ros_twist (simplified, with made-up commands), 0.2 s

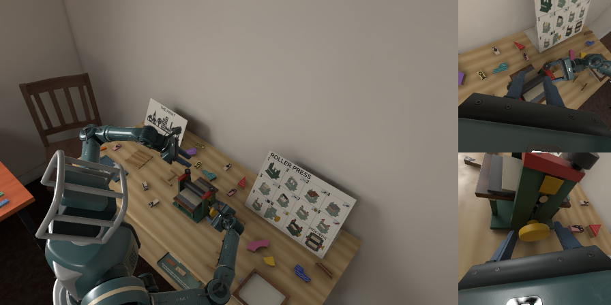R 521 149 47, -3 85 -53, 81 33 49, 76. L 451 275 281, 66 -25 -71, -35 -94 1, 38. Base. Camera 125 -671 1298, 35 63 -69, 90 -44 5

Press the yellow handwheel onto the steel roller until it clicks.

right_twist: {linear: {x: -0.002, y: -0.020, z: 0.015}, angular: {x: 0.00, y: 0.00, z: 0.00}}
right_gripper: {position: 0.076}
left_twist: {linear: {x: 0.000, y: 0.000, z: 0.000}, angular: {x: 0.00, y: 0.00, z: 0.00}}
left_gripper: {position: 0.038}
cmd_vel: {linear: {x: 0.000, y: 0.000}, angular: {z: 0.00}}
